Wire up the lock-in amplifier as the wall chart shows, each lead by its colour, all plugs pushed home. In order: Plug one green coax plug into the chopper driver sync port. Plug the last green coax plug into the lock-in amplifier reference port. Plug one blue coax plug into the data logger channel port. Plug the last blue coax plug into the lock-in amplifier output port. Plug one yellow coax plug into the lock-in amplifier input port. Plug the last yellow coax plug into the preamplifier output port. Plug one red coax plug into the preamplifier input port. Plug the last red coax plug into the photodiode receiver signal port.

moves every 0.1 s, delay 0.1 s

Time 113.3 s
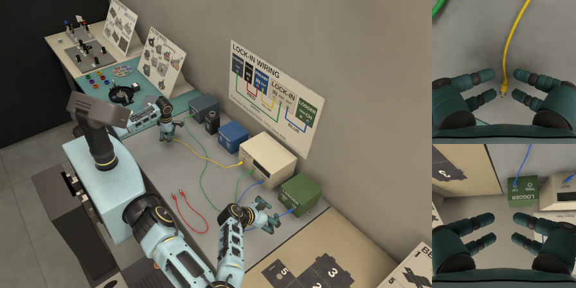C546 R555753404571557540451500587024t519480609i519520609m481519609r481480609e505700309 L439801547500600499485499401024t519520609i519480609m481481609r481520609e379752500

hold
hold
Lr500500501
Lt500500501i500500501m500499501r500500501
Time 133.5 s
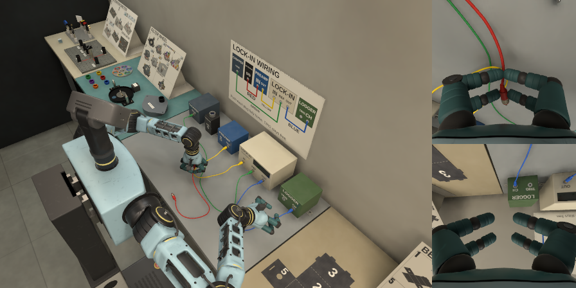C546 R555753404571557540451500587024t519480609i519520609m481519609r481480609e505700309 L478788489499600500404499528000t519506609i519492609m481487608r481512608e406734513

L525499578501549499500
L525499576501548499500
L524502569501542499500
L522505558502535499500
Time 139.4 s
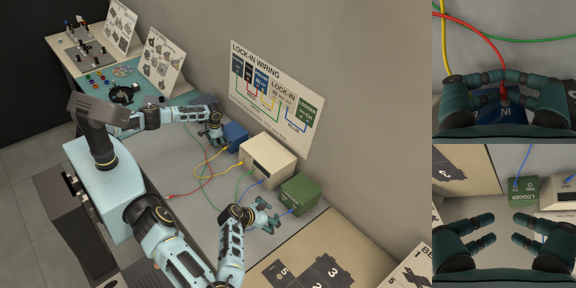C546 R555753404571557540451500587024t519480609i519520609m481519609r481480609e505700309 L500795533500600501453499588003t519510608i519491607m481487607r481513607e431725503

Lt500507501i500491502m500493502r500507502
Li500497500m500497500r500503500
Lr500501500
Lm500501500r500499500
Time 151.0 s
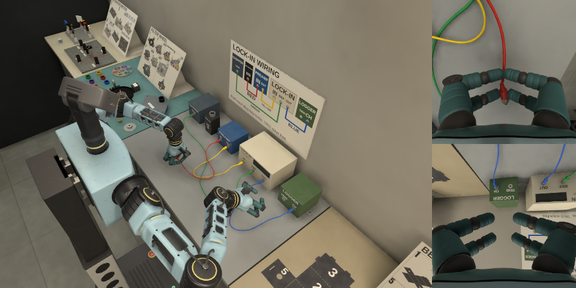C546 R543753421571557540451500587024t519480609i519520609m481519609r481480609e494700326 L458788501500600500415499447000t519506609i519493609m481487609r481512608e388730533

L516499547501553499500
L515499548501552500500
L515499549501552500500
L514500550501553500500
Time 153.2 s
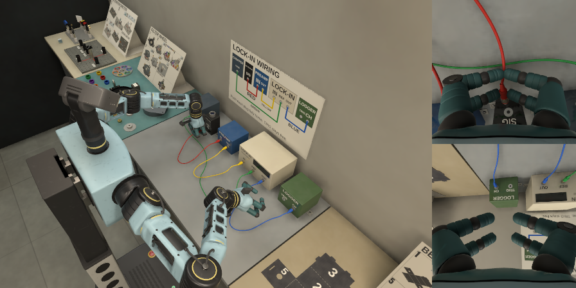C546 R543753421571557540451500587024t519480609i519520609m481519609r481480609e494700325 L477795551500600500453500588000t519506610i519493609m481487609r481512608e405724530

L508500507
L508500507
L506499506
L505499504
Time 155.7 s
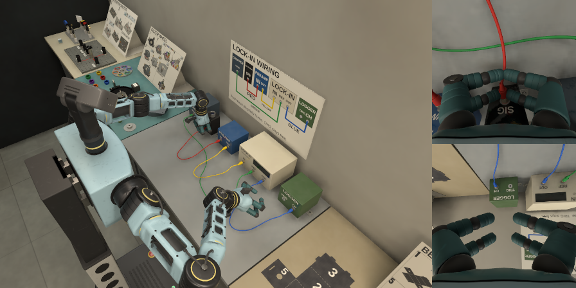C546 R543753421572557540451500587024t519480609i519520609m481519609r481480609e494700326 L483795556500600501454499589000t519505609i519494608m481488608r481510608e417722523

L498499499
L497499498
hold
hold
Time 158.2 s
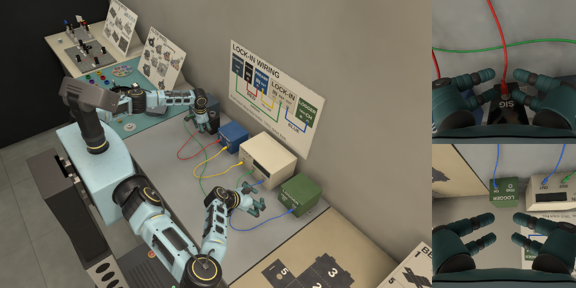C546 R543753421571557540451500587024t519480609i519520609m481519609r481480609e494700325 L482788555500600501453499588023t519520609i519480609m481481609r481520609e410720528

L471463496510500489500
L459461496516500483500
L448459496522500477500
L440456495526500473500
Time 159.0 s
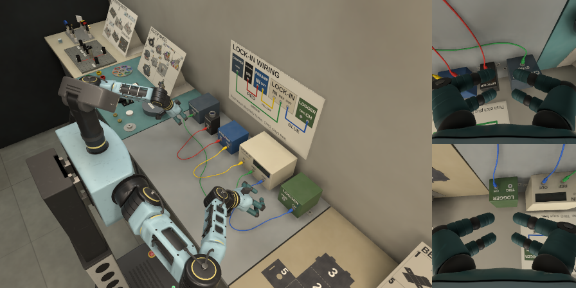C546 R543753421571557540451500587024t519480609i519520609m481519609r481480609e494700326 L453763554542579545448481583023t519520609i519480609m481481609r481520609e354709536

L457464493520502479500
L470475494514502485500
L483485495509501491500
hold
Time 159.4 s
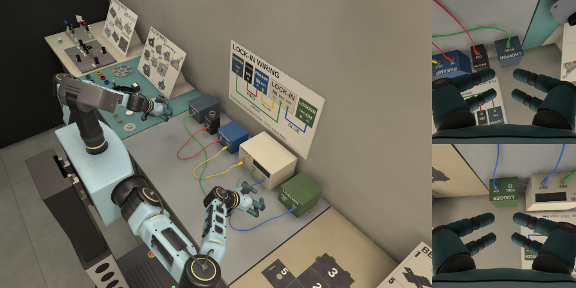C546 R543753421572557540451500587024t519480609i519520609m481519609r481480609e494700326 L442753553556560557445476580023t519520609i519480609m481481609r481520609e338702528

hold
hold
hold
hold
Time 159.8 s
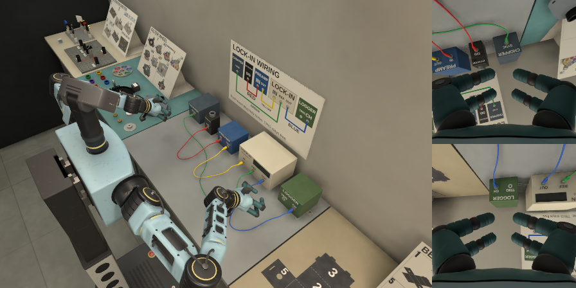C546 R543753421571557540451500587024t519480609i519520609m481519609r481480609e494700326 L442752553557558558444475579023t519520609i519480609m481481609r481520609e337701527

hold
hold
hold
hold
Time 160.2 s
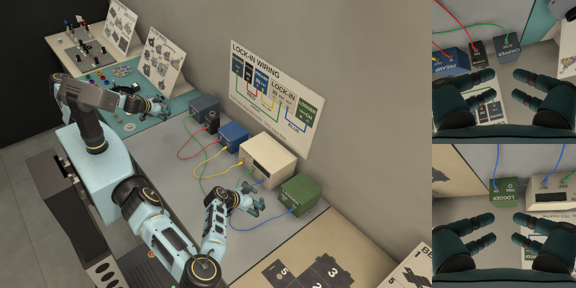C546 R543753421571557540451500587024t519480609i519520609m481519609r481480609e494700326 L442752553557558558444475579023t519520609i519480609m481481609r481520609e337701527

hold
hold
hold
hold
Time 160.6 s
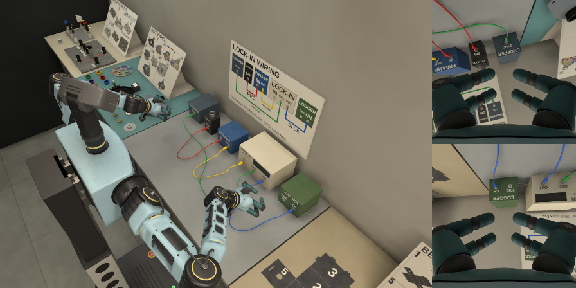C546 R543753421571557540451500587024t519480609i519520609m481519609r481480609e494700326 L442752553557558558444475579023t519520609i519480609m481481609r481520609e337701527

done
